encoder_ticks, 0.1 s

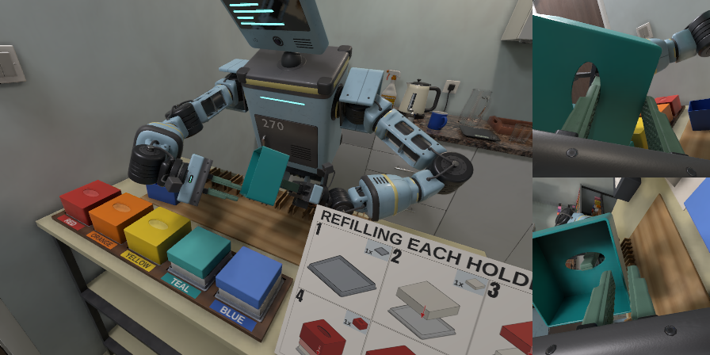R joints 102 3 -71 39 -42 87 -28, 559 73 1005, -48 81 -33, 57 0 -82, 16. L joints 72 63 -82 121 61 36 -33, 457 125 1006, 48 -80 34, -66 -59 -46, 47. Torso joints 417. Base. Camera 988 368 1339, -78 -39 -49, -47 88 5
3209,2085,1244,2495,1568,3043,1733,16,2873,2766,1118,3424,2737,2455,1673,47,417,0,0,2048

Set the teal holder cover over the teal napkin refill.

3228,2133,1232,2535,1560,3058,1785,16,2873,2766,1118,3425,2737,2455,1672,41,417,0,0,2048
